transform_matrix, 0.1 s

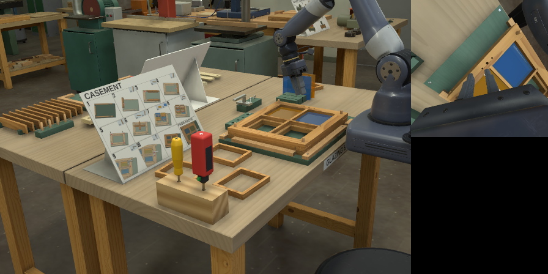R 437 -66 114, -34 0 -94, -84 46 30, 26. Base. Camera -342 1530 642, 58 -73 -38, -79 -61 -4
matrix: -0.430 -0.836 -0.340 0.437 -0.890 0.456 0.004 -0.066 0.152 0.304 -0.940 0.114; gripper: 0.026
base: 0.000 0.000 0.000

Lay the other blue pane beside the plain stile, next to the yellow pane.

matrix: -0.643 -0.720 -0.261 0.468 -0.746 0.666 0.003 -0.118 0.172 0.197 -0.965 0.121
